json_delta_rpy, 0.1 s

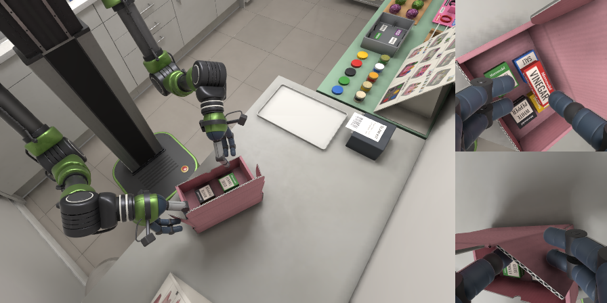R 696 -68 192, 36 36 -86, -29 -84 -47, 24, tips 0 -20 145, 12 20 146, -12 21 147. L 645 143 192, 41 -12 -90, 58 -73 37, 31, tips 0 25 145, 12 -23 146, -12 -24 147. Base. Camera 943 -57 844, -41 28 -87, 68 73 -9

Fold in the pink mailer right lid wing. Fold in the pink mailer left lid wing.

{"right": {"position": {"x": -2.4, "y": 1.5, "z": -4.5}, "rotation": {"roll": -2.7, "pitch": -1.6, "yaw": 2.9}, "thumb": {"thumb_x": 0.0, "thumb_y": -1.2, "thumb_z": 0.4}, "index": {"index_x": 0.0, "index_y": 1.0, "index_z": 0.5}}, "left": {"position": {"x": -0.4, "y": -1.8, "z": -0.7}, "rotation": {"roll": 2.1, "pitch": 0.5, "yaw": -2.2}}}
